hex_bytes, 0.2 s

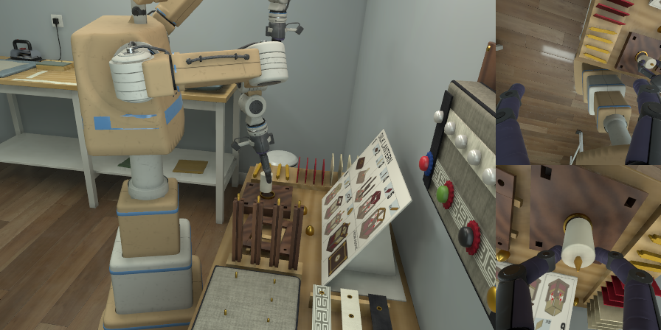R 80 567 1109, 24 97 2, -12 1 99, 31, tips 0 -24 146, 0 23 146. L 101 288 1373, 0 100 0, 15 0 -99, 126, tips 0 75 146, 0 -74 147. Base. Camera 668, 1 43 90, 100 -3 0

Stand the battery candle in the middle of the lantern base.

7FD80081E800800800E0080080080080080080080680D800800800800000800800800800800800800800800
